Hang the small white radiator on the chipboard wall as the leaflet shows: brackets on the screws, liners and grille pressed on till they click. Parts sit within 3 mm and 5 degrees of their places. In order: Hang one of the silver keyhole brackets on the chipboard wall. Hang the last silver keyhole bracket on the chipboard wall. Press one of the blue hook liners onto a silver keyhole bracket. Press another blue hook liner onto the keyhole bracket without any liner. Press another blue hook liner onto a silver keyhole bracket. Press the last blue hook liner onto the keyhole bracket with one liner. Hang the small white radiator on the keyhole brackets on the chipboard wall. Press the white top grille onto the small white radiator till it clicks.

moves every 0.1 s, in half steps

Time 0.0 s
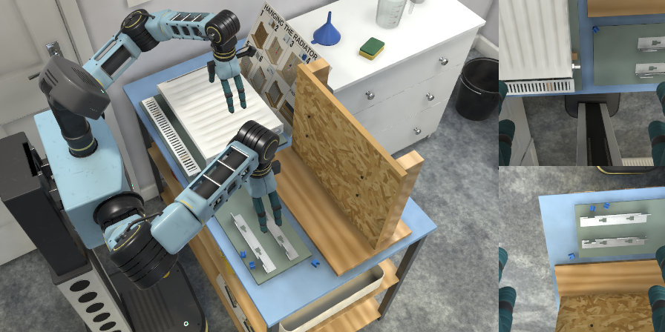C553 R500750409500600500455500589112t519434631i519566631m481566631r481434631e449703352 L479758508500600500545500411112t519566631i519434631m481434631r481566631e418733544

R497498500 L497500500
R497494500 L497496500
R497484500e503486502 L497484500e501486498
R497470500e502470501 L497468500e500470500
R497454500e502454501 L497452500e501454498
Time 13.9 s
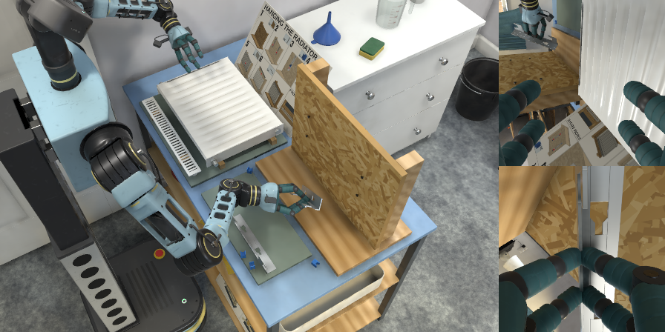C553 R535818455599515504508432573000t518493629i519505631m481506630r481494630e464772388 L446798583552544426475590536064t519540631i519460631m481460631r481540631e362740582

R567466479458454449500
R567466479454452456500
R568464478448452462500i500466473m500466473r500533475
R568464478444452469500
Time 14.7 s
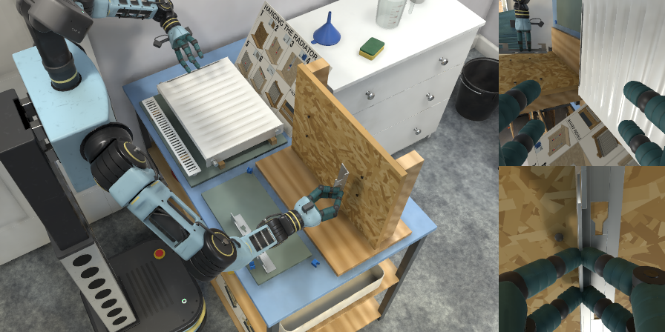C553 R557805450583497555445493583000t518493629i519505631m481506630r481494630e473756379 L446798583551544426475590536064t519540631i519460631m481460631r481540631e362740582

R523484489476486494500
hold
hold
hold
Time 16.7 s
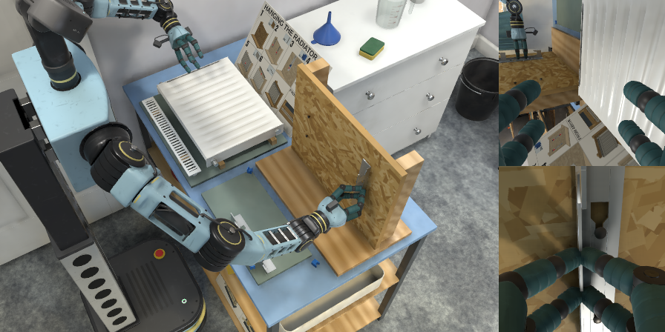C553 R571802448581500559441499581000t518493629i519505630m481506630r481494630e477752383 L446798583551544426475590536064t519540631i519460631m481460631r481540631e362740582

hold
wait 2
R500500500t500517491i500473480m500472480r500526483
R499498499t500506498i500490495m500490495r500510496
Rt500499500i500501500m500501500r500499500
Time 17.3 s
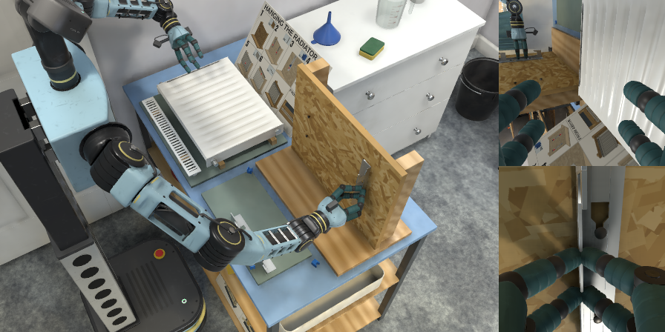C553 R571802448581500559441499581000t518493630i519506631m481507631r481493630e477753384 L446798583551544426475590536064t519540631i519460631m481460631r481540631e362740582

R493498496t500497500i500503500m500503500r500497500
R468496482t500495500i500504500m500504500r500495500
R437498465500502503500t500498500r500498500
R411504461504512514500t500494501i500507500m500507500r500494501
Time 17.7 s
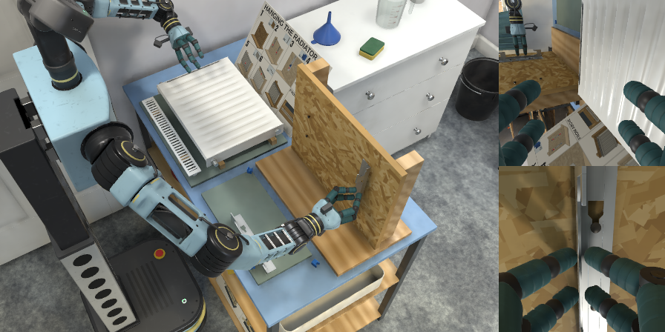C553 R565802445581501558442499581005t518489630i519510631m481510631r481489630e476751379 L446798583551544426475590536064t519540631i519460631m481460631r481540631e362740582

R401514470509522529500i500507500r500494501
R399524487514532545500t500495501m500506500
R398534500516540554500m500503500
R397540507516544563500r500498500
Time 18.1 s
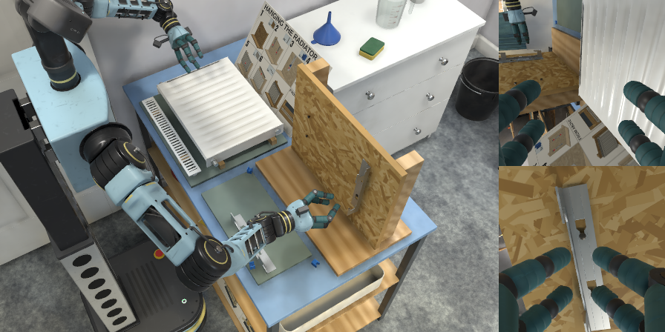C553 R548806442589519542462479590016t518484631i519516631m481516631r481484631e470746369 L446798582551544426475590536064t519540631i519460631m481460631r481540631e362740582

R397544510516546566500
R396544509516546566500
R394544507516546566500e506504508
R394544507516546566500e511506512
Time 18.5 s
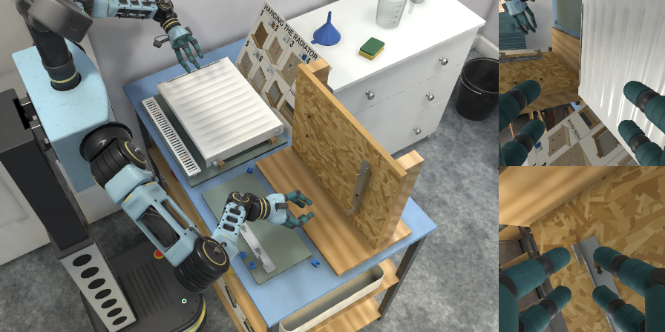C553 R531814443584549522498462593017t518484631i519517631m481517631r481483631e469746368 L446798583551544426475590536064t519540631i519460631m481460631r481540631e362740582

R397544507516546566500
R398544508516546566500
R400542507516546566500
R400542507515548567500
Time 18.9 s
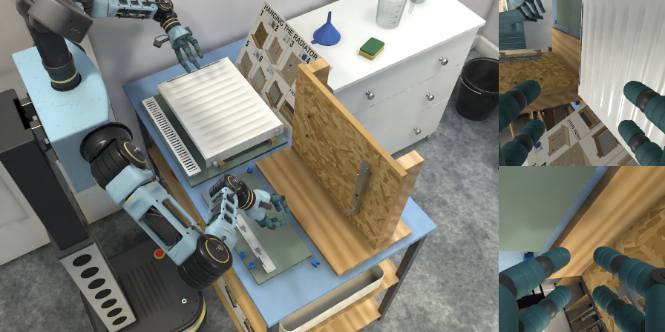C553 R514823444564576508537460584017t518484631i519517631m481517631r481483631e471748371 L446798583551544426475590536064t519540631i519460631m481460631r481540631e362740582

R401542505515548567500
R401542505516548566500
R401544505516546566500
R401544503518546567500
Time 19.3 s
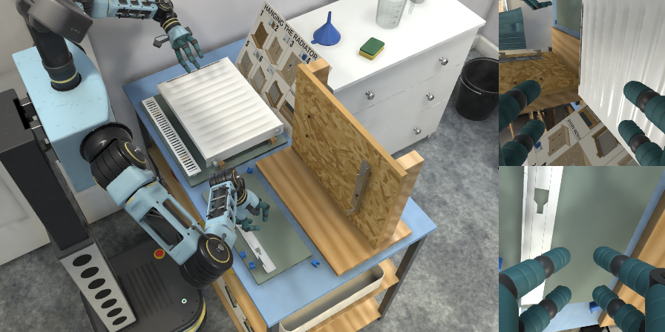C553 R497830445533594502571474565017t518484631i519517631m481517631r481483631e471751373 L446798583551544426475590536064t519540631i519460631m481460631r481540631e362740582

R407542502516544563500
R434528502512532546500
R465514501507518525500
hold
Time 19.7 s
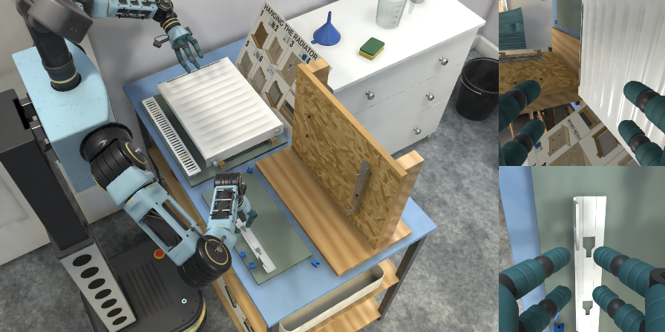C553 R486835446510599505586489550017t518484631i519517631m481517631r481483631e470752373 L446798583551544426475590536064t519540631i519460631m481460631r481540631e362740582

hold
R499500499
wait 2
R499520499
R499540499
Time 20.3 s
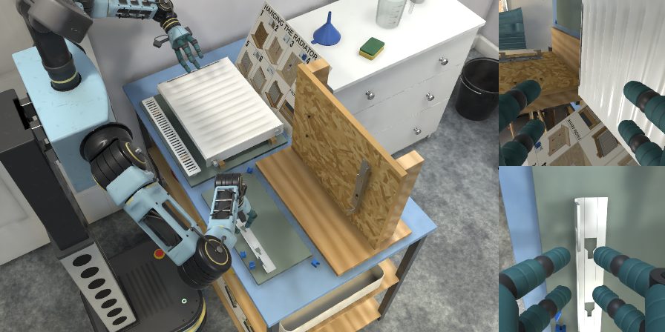C553 R486836446509599505586490550017t518484631i519517631m481517631r481483631e470752373 L446798583551544426475590536064t519540631i519460631m481460631r481540631e362740582

R497556500
R497554500
R497544500
R499530499
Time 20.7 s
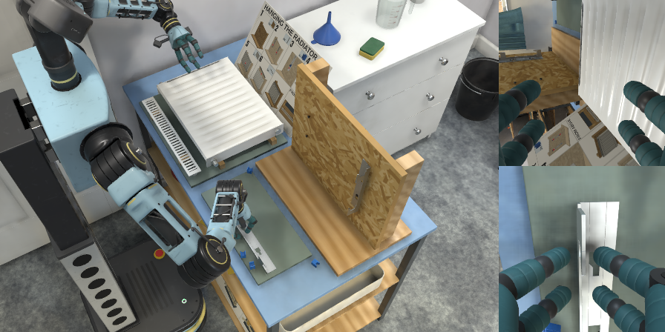C553 R486845446509599505586490550017t518484631i519517631m481517631r481483631e469757375 L446798583551544426475590536064t519540631i519460631m481460631r481540631e362740582

R499516499
Rt500499500
Rt500504500i500496500m500495500r500504500
Rt500503501r500503501
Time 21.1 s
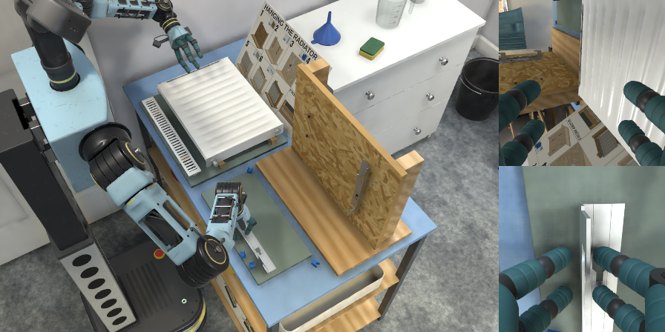C553 R485846446509599505586490550015t518485630i519516631m481516631r481485630e469757376 L446798583552544426475590536064t519540631i519460631m481460631r481540631e362740582

Ri500496500
Rt500504501i500496500m500495500r500503501
Rt500504500i500496500m500495500r500504500
Rt500505500i500496500m500495500r500504500
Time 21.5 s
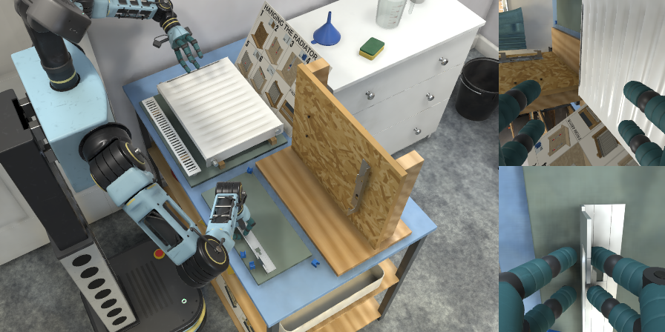C553 R485846446509599505586490550006t518490631i519511631m481511631r481488631e469757376 L446798583552544426475590536064t519540631i519460631m481460631r481540631e362740582

Rt500505500i500496500m500495500r500505500
Rt501500500i500496500m500496500r500504500
R498504496t500499500i500496500m500495500r500499500
R500490497t500502500i500499500m500499500r500501500
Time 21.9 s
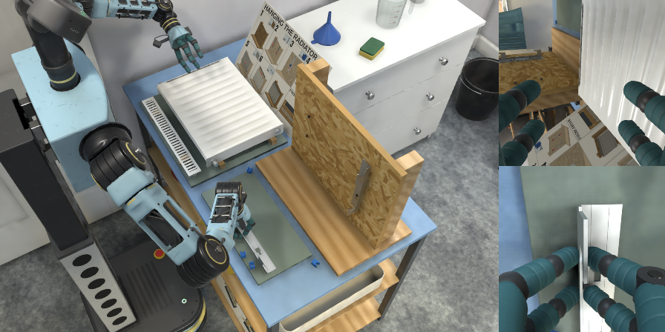C553 R485846446510599505586489550001t519491631i519508631m481508631r481491631e469757376 L446798583552544426475590536064t519540631i519460631m481460631r481540631e362740582

R501470499t500512495i500486493m500486493r500516492
R513448504500496494500t500522488i500473483m500474483r500530482
R527440508498490485500t500526483i500465473m500465473r500536473
R555458520494478468500i500465473r500534475
